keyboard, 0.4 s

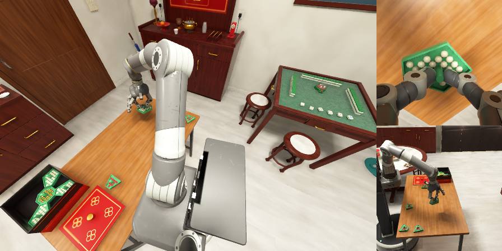R -312 615 636, -9 100 -2, -95 -9 -31, 7, tips 0 -16 176, 30 96 176, 0 14 178, -30 96 176. Base. Head -76 53. Camera 812, 0 80 60, 100 0 0

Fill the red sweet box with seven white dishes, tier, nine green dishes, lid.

> a74 s84 x7
